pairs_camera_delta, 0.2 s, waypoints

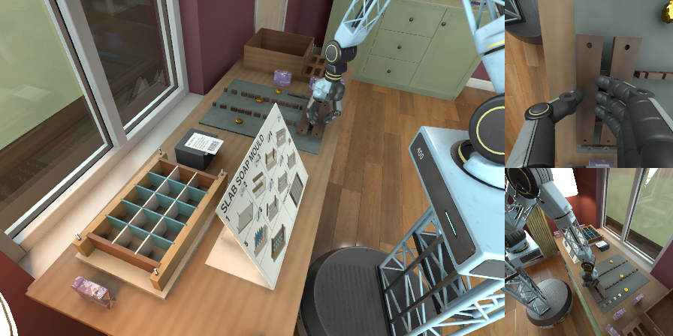R 282 -208 1166, -7 69 72, -94 -28 18, 18, tips 0 -22 176, 30 19 178, 0 19 178, -30 20 178. Base. Camera 726, 6 -69 -72

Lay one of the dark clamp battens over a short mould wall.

position x=+0 y=-1 z=-1 rotation rx=+0.0 ry=+0.0 rz=+0.1 grip=-15 thumb thumb_x=+0 thumb_y=+28 thumb_z=-14 index index_x=+0 index_y=-16 index_z=-6 middle middle_x=+0 middle_y=-15 middle_z=-6 ring ring_x=+0 ring_y=-16 ring_z=-6 | base forward=+0 left=+0 turn_left=+0.0
